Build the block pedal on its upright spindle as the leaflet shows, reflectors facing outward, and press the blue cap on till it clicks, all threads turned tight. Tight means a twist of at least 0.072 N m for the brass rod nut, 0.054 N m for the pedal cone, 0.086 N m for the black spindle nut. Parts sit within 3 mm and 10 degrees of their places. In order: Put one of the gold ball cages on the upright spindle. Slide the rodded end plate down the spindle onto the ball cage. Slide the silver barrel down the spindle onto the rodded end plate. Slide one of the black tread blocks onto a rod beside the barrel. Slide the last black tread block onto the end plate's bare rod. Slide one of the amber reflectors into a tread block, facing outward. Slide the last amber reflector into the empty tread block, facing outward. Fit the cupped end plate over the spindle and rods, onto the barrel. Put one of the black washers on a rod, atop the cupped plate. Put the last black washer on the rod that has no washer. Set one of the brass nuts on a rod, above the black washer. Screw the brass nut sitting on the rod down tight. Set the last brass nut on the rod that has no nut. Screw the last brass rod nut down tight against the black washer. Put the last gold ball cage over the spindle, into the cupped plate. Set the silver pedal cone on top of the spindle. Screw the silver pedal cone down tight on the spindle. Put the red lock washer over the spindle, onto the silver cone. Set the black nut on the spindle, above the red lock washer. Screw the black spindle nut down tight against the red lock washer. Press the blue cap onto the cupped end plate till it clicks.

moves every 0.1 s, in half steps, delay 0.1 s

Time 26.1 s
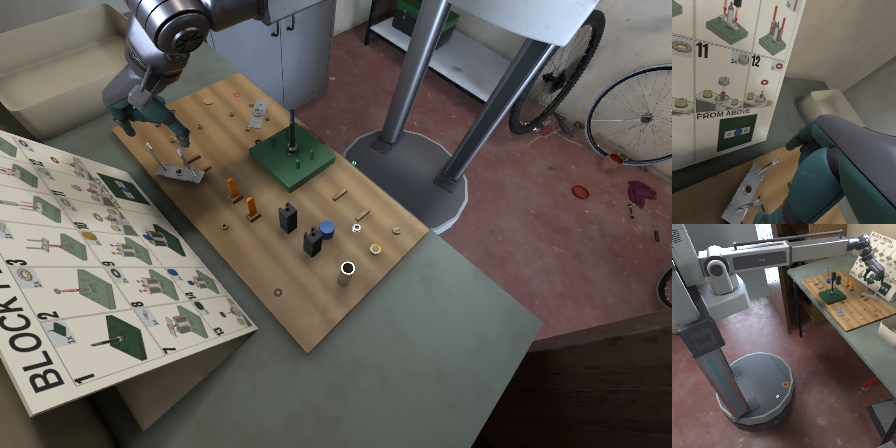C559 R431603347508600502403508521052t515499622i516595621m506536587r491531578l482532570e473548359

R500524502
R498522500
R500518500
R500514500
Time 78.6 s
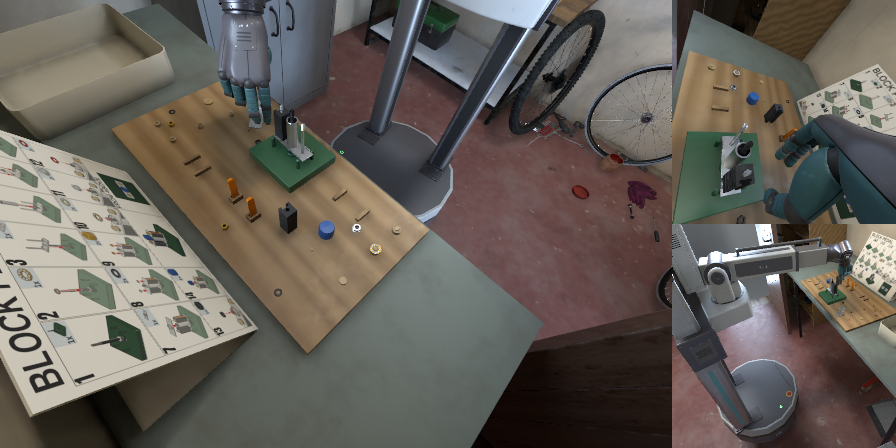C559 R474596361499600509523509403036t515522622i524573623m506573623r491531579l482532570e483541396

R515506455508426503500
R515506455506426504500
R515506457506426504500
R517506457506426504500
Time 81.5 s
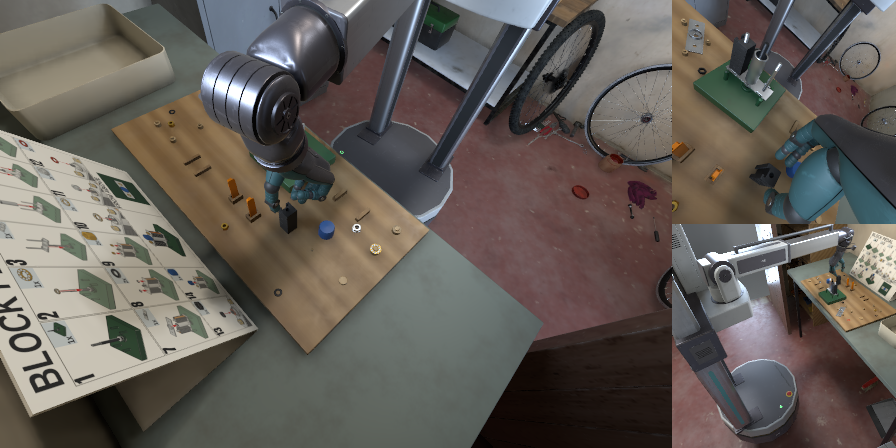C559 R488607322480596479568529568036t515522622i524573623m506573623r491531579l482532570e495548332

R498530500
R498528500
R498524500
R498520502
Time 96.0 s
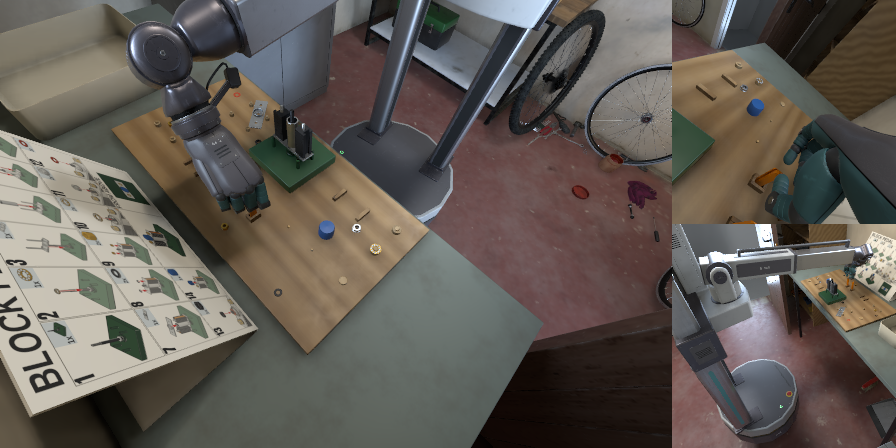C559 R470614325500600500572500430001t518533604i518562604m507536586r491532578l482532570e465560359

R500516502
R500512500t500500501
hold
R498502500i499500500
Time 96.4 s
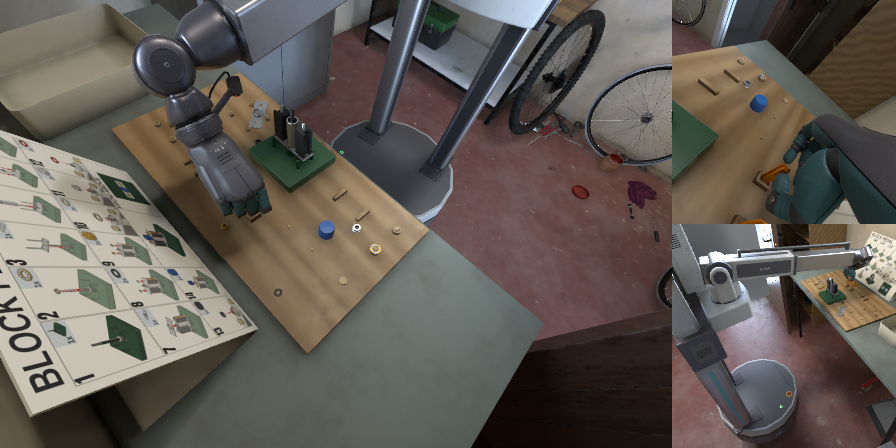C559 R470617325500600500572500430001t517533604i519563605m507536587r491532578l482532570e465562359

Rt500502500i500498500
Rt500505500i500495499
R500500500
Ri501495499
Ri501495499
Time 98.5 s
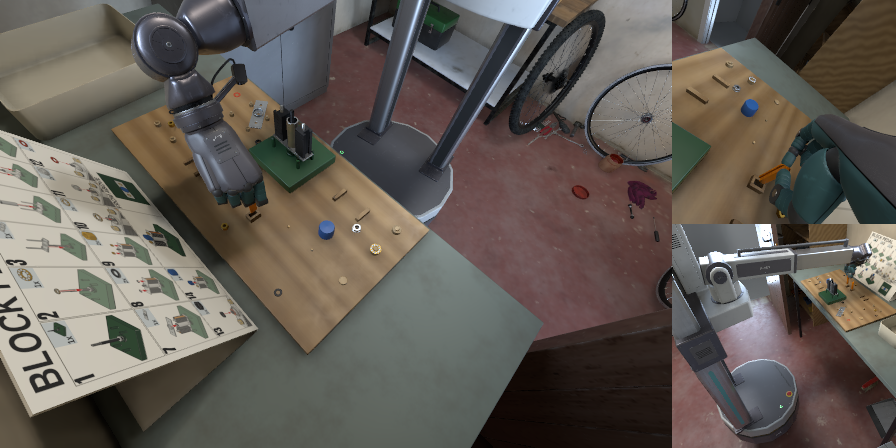C559 R471610326500600501558500419000t518538603i520555603m507532575r492528568l483531559e470555365

R520468527498570500500
R520472527500574500500
R520474525500576500500
R521476523500574502500
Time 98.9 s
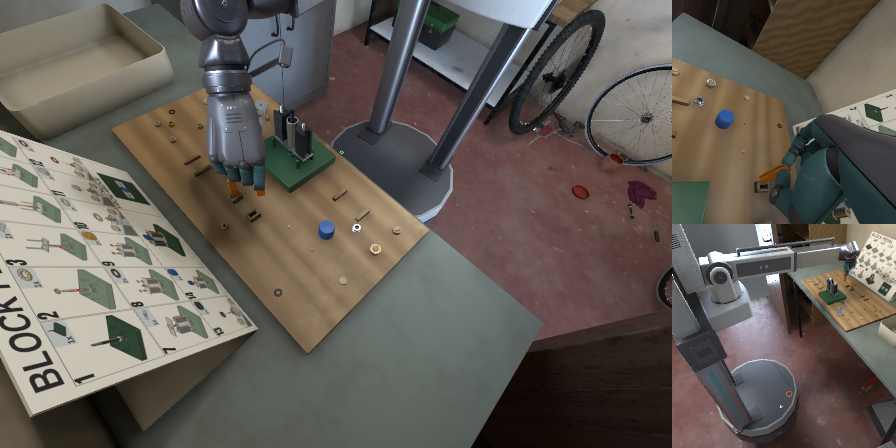C559 R475603331501600500510500401000t518538603i520555603m507532573r492528567l483530559e487549377

R521478523500574502500
R521478523500576500500
R519478523500576500500
R517478521500574502500
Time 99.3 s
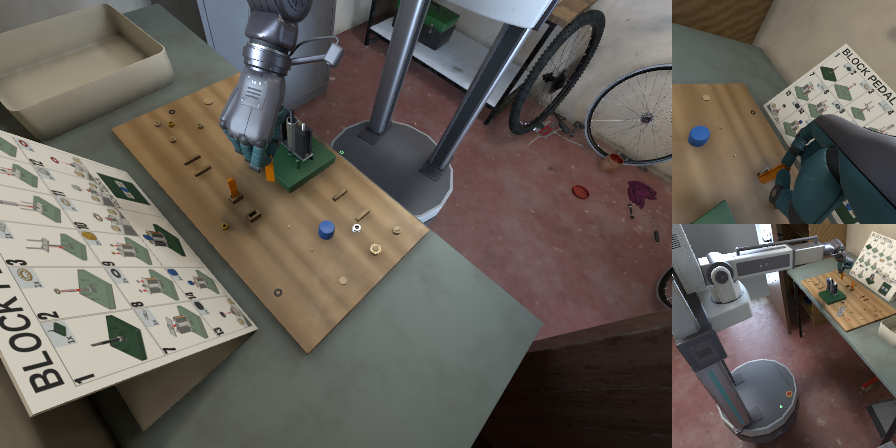C559 R479599336501600500456500410000t518538603i520555603m507532573r492528567l483530559e505545383

R517478521502574502500
R517480521502574500500
R517480521502574500500
R517480521502576500500
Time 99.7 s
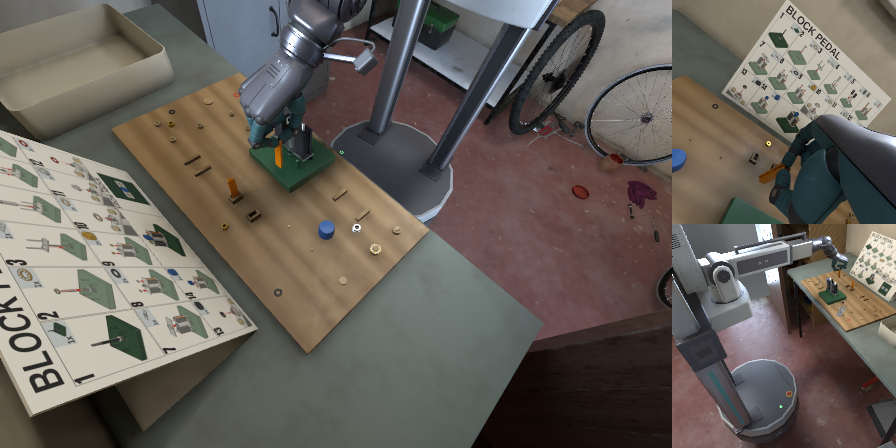C559 R483594341501600499416500445000t518538603i520555603m507532573r492528567l483530559e519541380

R517478523502576500500
R517478523502576500500
R517478523504576500500
R518478525504576500500
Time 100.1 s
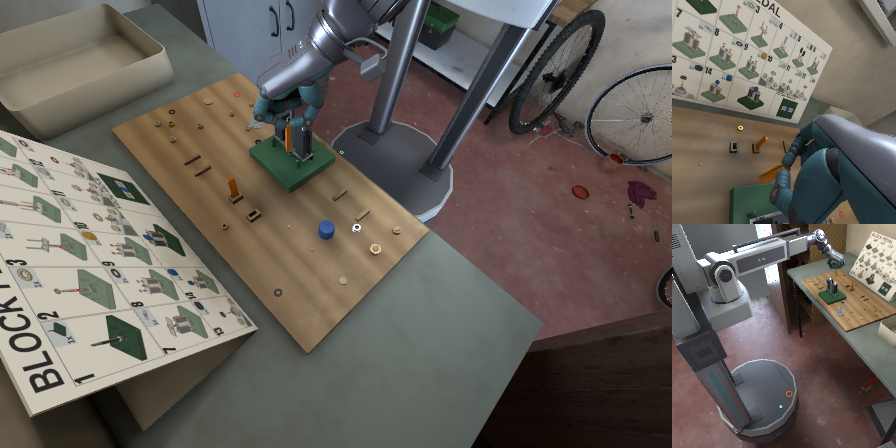C559 R487589346500600498400500497000t518538603i520555603m507532573r492528567l483530559e527537372

R520476525504576498500
R522474529504576498500
R524476532504572498500
R520488527502558498500
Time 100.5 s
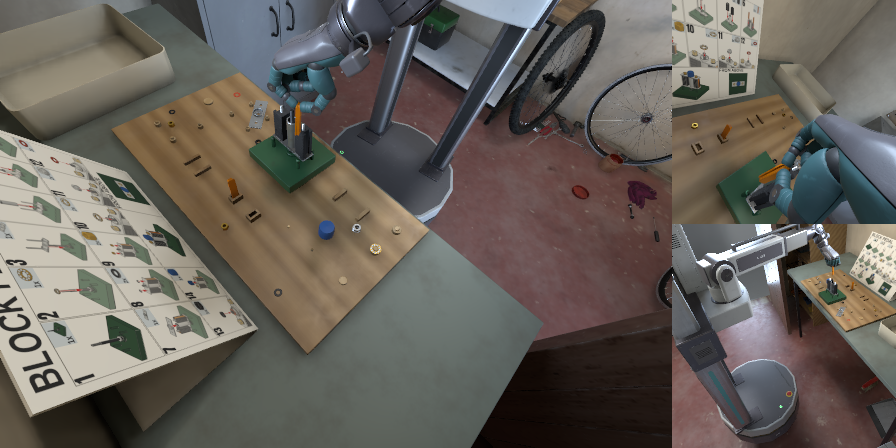C559 R492584352500600499413500550000t518538603i520555603m507532573r492528567l483530559e528533364

R515500521502544498500
R507506510504524498500
hold
R498500500502502498500
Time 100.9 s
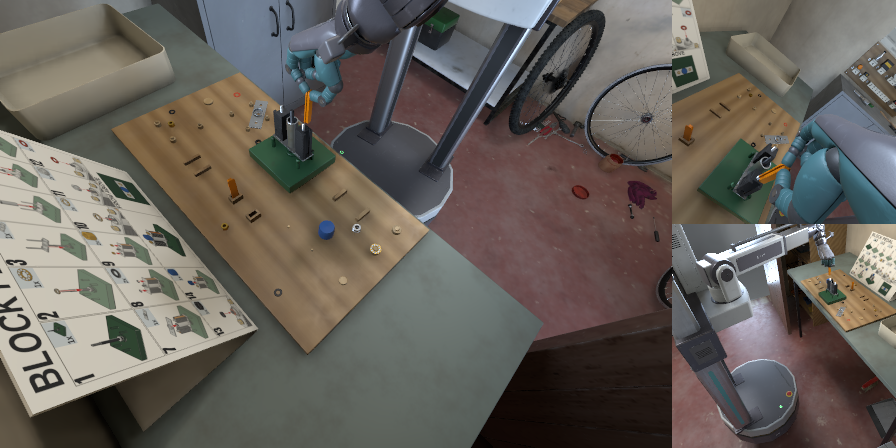C559 R495583356499600500429500571000t518538603i520555603m507532573r492528567l483530559e528533361

hold
hold
R498506502
R496510504500502500500
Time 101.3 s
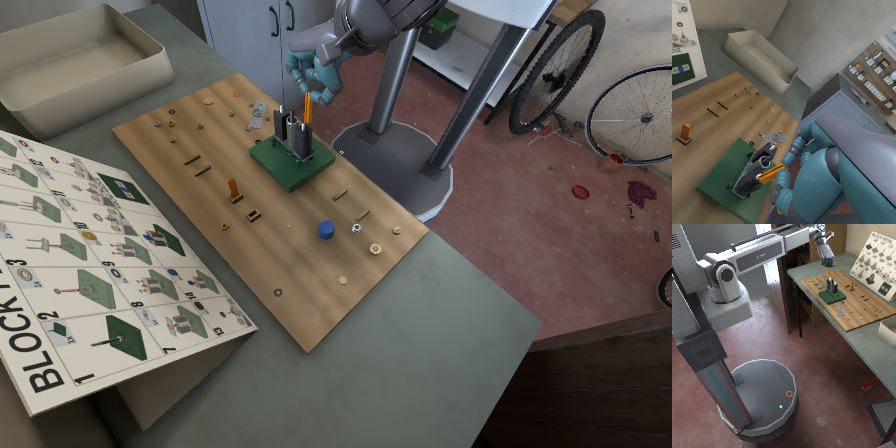C559 R495583356500600500430500571000t518538603i520555603m507532573r492528567l483530559e527533361

R496512504500504500500
R498512502
R498512502500502500500
R498512502500502500500
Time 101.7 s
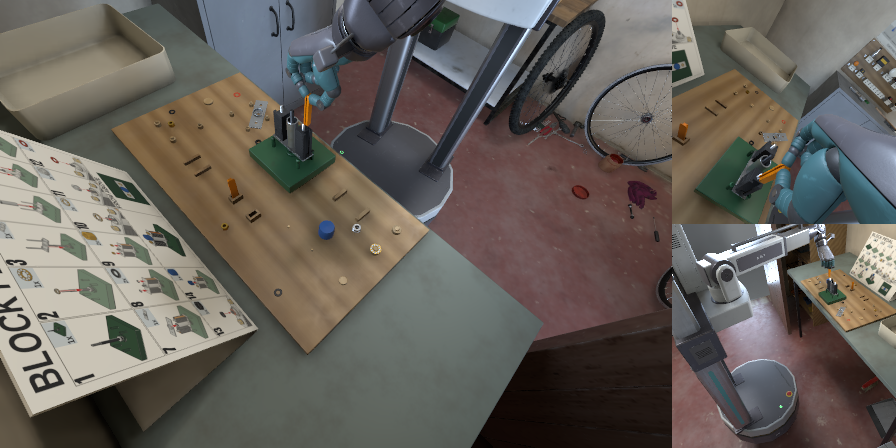C559 R495586356500600500431500573000t518538603i520555603m507532573r492528567l483530559e527535361

R498512500500502500500
R498512500500502500500
R498510500
R498510500
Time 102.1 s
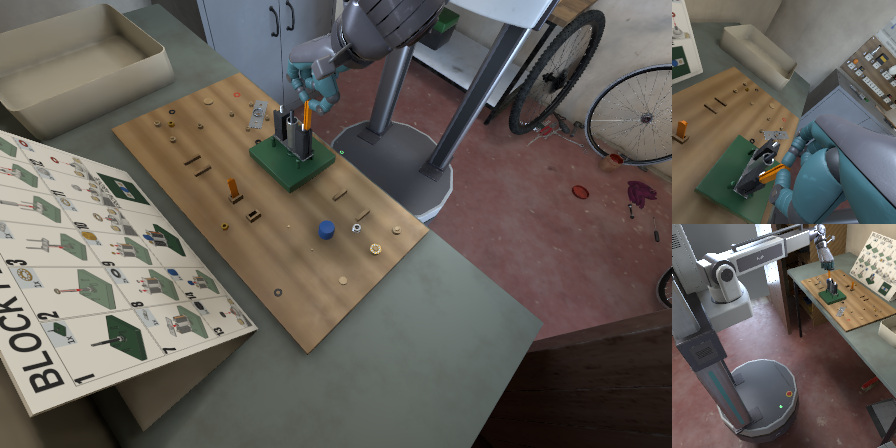C559 R495589357500600500432500574000t518538603i520555603m507532573r492528567l483530559e527537361

R498510500
R498510500
hold
hold
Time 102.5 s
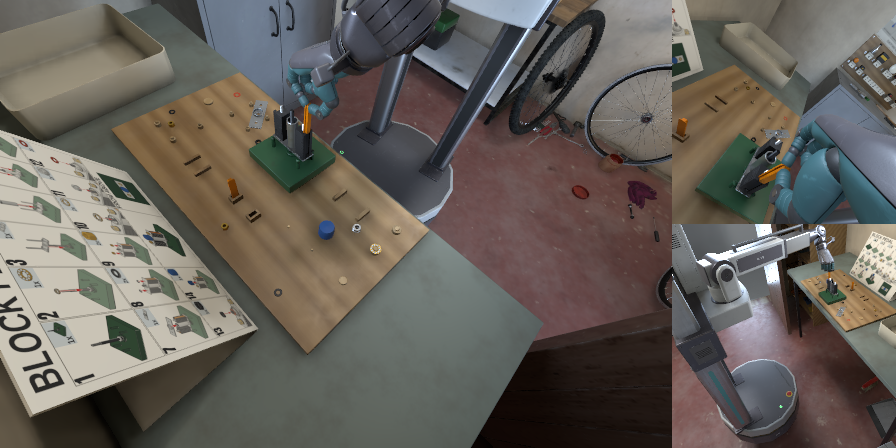C559 R495591356500600500432500574000t518538603i520555603m507532573r492528567l483530559e527539361

hold
R498510502
R498522502
R498526500
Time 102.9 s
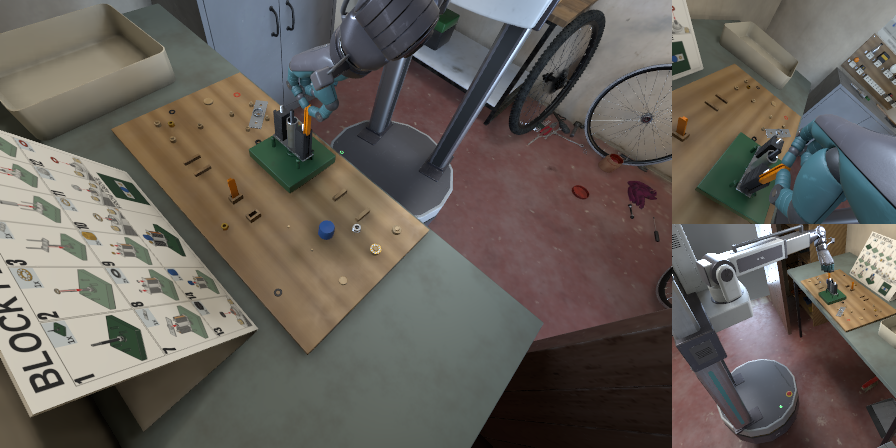C559 R495593357500600500432500574000t518538603i520555603m507532573r492528567l483530559e527541361

R496526500
R496522500
R498520500
R498516500
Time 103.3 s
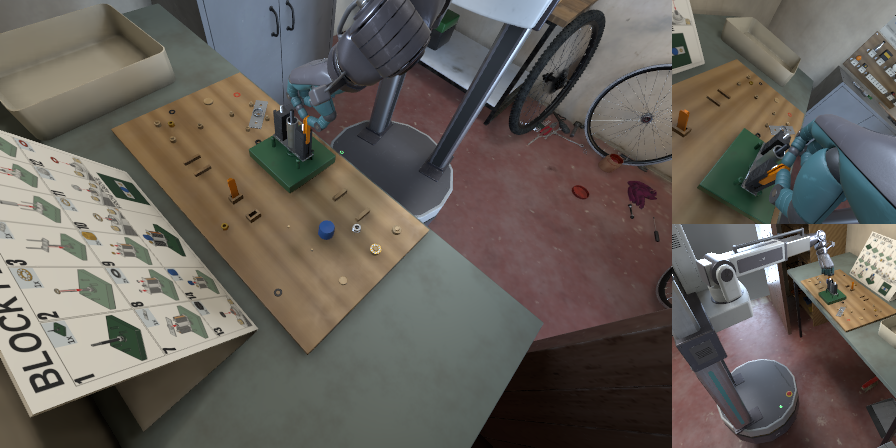C559 R494598357500600500432500574000t518538603i520555603m507532573r492528567l483530559e526545361

R498510500
R498504502
hold
R498500500
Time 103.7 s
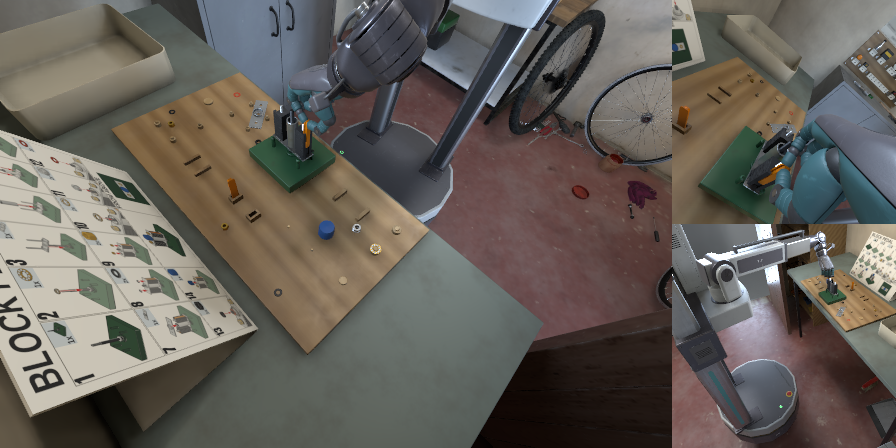C559 R494599357500600500432500574000t518538603i520555603m507532573r492528567l483530559e526546361

hold
Rt501502499i500497499
Rt500501500i500499500r500500499
R498498500t500499500i500501500r500500501l499500500
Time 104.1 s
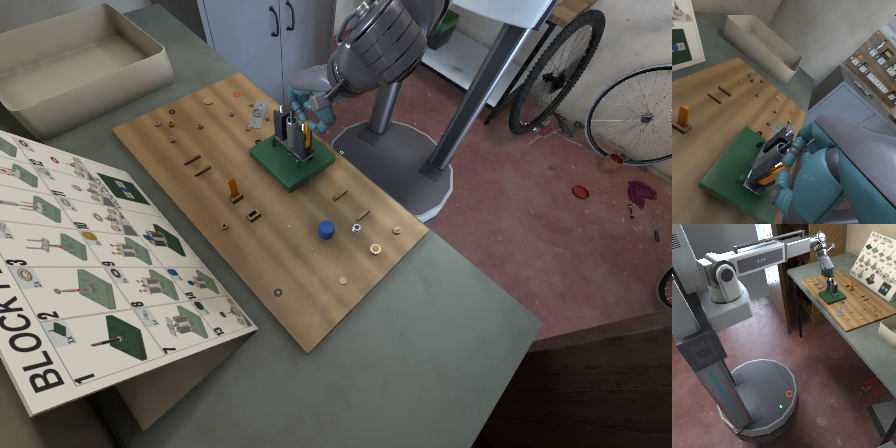C559 R494599357500600500432500574000t518538604i519556603m507532573r492528567l483530559e526546361

Rr499500500l499500500
Rt500499500r500500499l501500500
Rt500498500i500501500r500500499l501500500
Rt500496501i500503501
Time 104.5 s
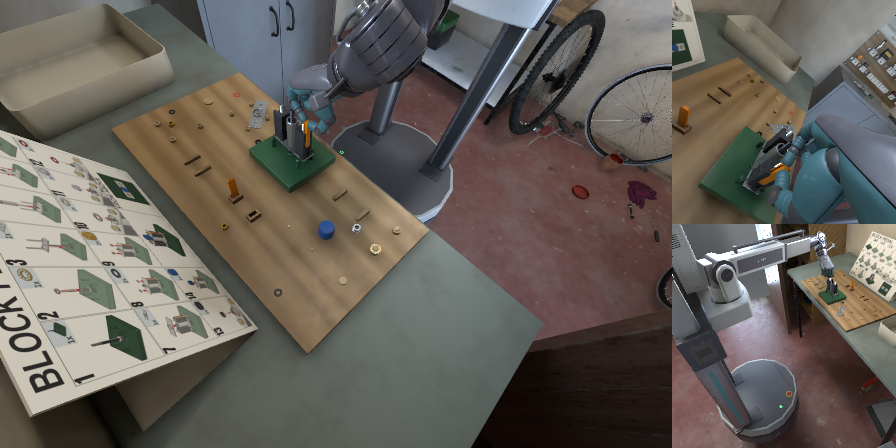C559 R494599357500600500432500574000t518537604i520557603m507532573r492528568l483530558e526546361

Rt500496500
Rt500498500i499504501m500501504r500501503l500500502
Rt500501499i499502500m500502509r500501506l500501505
R498496500t499500500i499503500m500502510l500500505
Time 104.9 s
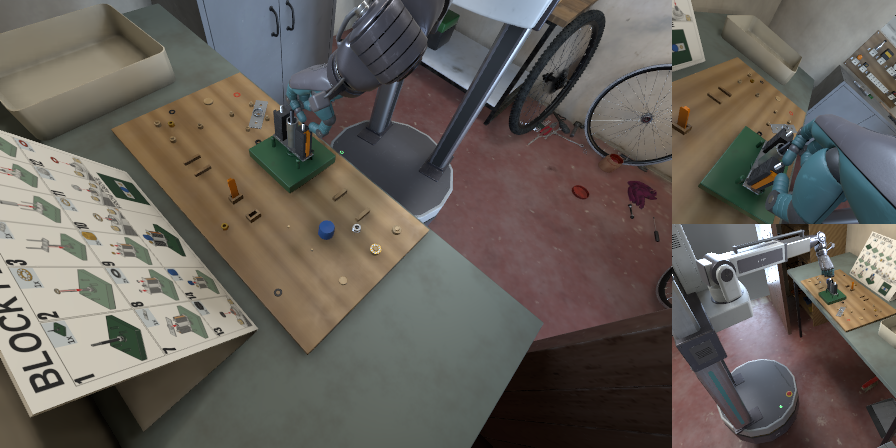C559 R494599357500600500432500574000t518534604i519561604m507533576r492529570l483530560e526546361

R496486500500496500500t500496501i499505501m500501505r499502506l499501508
R490480495500488500500i499505501m500501503r499502505l499501507
R475488484500474500500m500501503r500501503l500501503
R460502475500458500500t500498500r500501502l500501502
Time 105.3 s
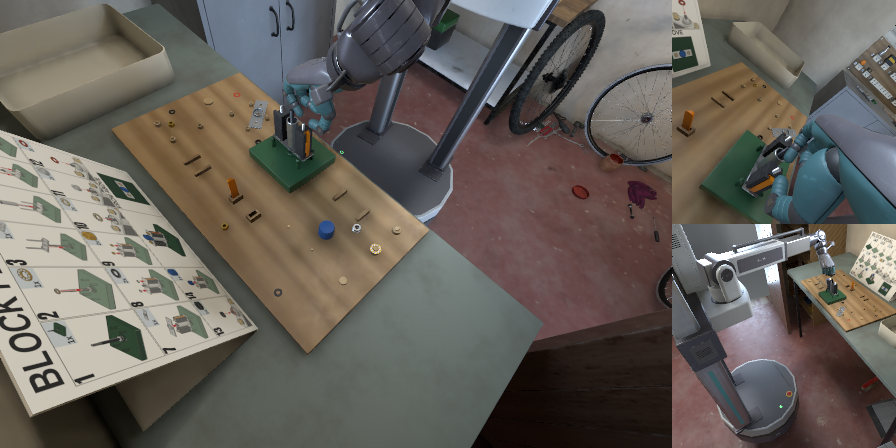C559 R492596355500600500425500567005t518530605i518566605m507534583r491531577l482531568e526543362

R448512469500442500500t500499499m499501503l500501502
R446520466500430500500m499501503l500501503
R446522468498424500500
R448520471498424500500m500501501
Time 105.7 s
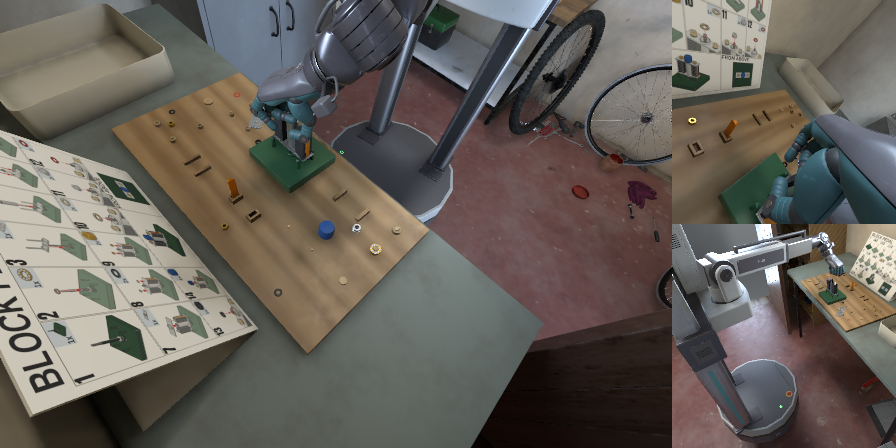C559 R481599348501600501403501525007t518529604i518566605m506535586r491532578l482532570e520546366

R448518471498424502500
R448520469498424502500
R448522469496424502500
R446524468496426502500
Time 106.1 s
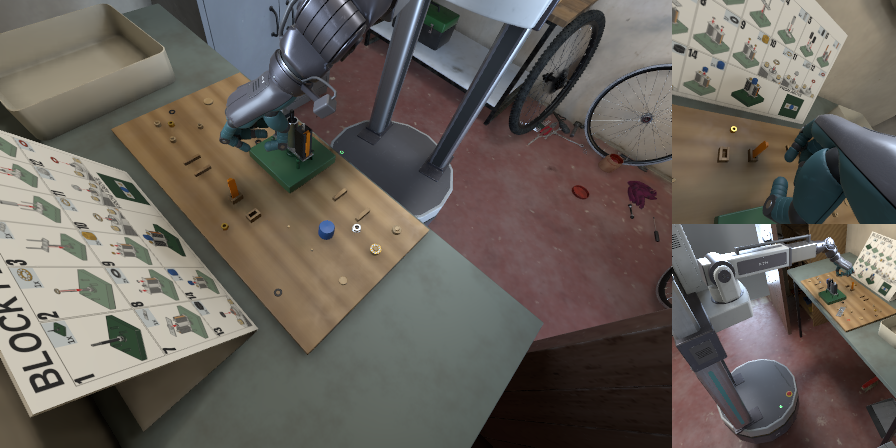C559 R471604342501600501405501470007t518529604i518566605m506536586r491532578l482532570e510550373

R446526470498432500500
R452528473498442500500
R467528482498456500500
R481526489498472502500
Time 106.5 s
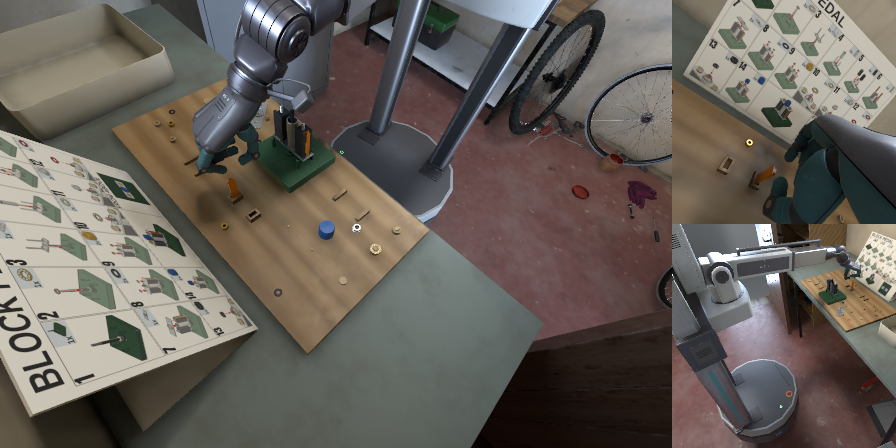C559 R462609336501600501425501434007t518529604i518566605m506536586r491532578l482532570e495554376

hold
R496504498498496500500
hold
hold
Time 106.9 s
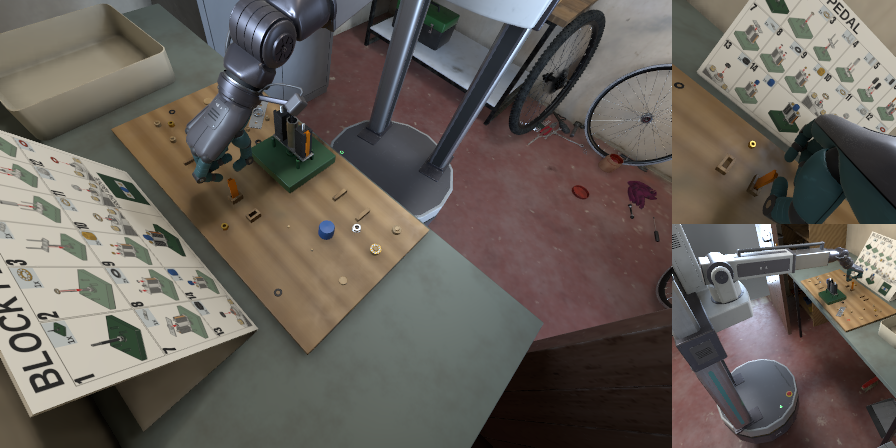C559 R461611335500600500429500429007t518529604i518566605m506536586r491532578l482532570e493556376

R500512502
R502522502
R502528500
R500528500
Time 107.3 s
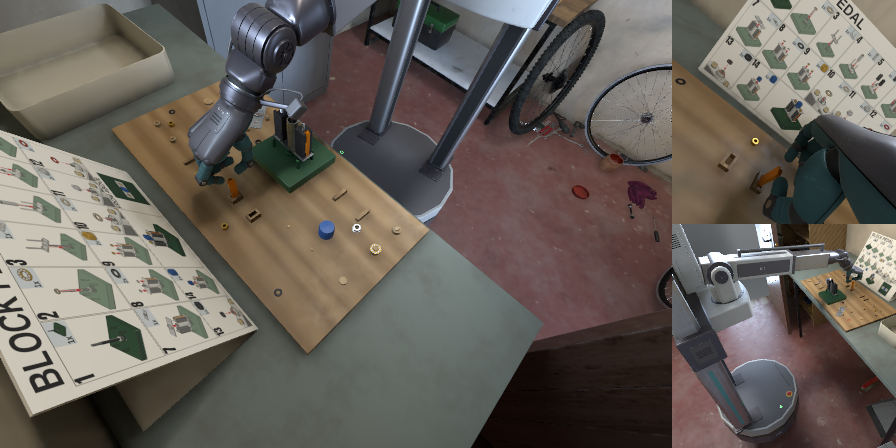C559 R461615336500600500429500429007t518529604i518566605m506536586r491532578l482532570e494559376

R498524500
R498516500
R500508500
R500504500
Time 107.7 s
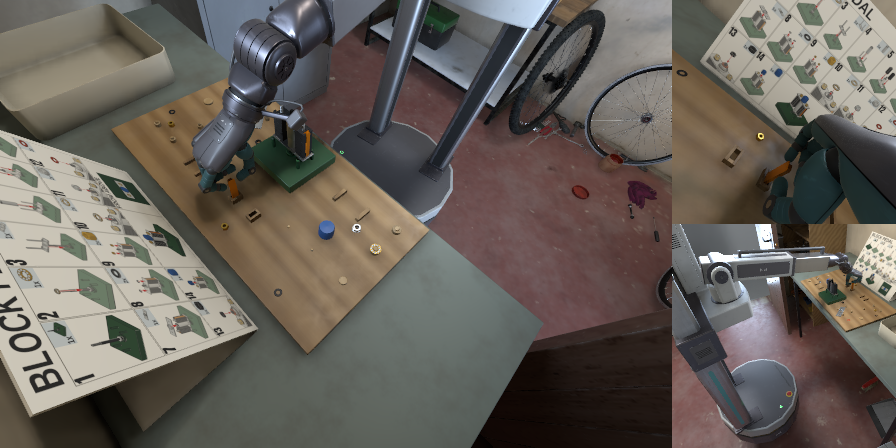C559 R461619336500600500429500429007t518529604i518566605m506536586r491532578l482532570e494563376

hold
Rt500503500i501496499
Rt500505500i501495499
hold
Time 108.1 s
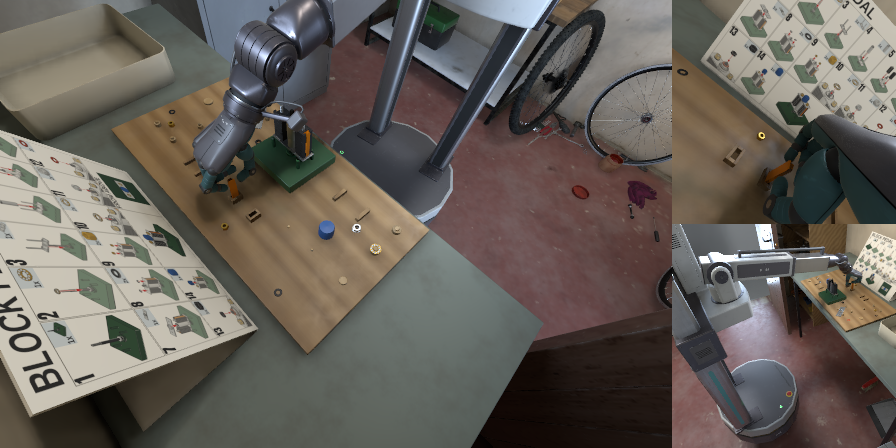C559 R461619336500600500429500429004t518531604i519564605m506536586r491532578l482532570e494563376

Ri500495499
Ri500495499
Rt500502500
Rt500500499i500499499r500499499
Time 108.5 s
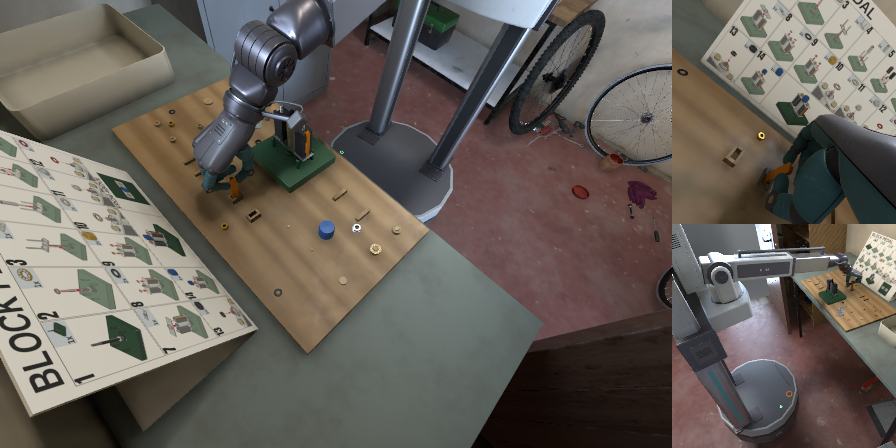C559 R461619336500600500429500429000t518533604i519559604m506536586r491532578l482532570e494563376

Rt500502498i500498498m500498496r500499496l501499497
Rl501499496
Rt500504498i501496498m500498496r500499496
Rm500498496r500499496l501499496
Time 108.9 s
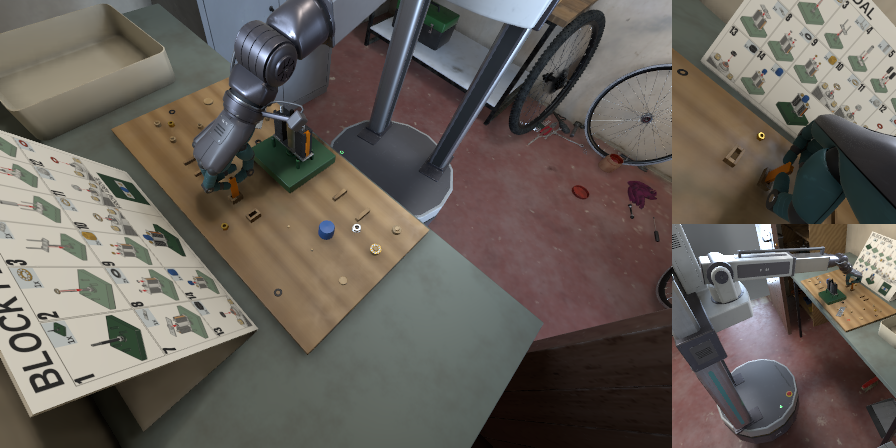C559 R461619336500600500429500429000t518534603i519559604m506534583r491531575l483531566e494563376

Rt500503499m500498496r500499496l501500496
Rm500499496r500499496l501500496
R498496500m500499496r500499496l501500497
R498490500i501495498m500499496r500499496l501500497
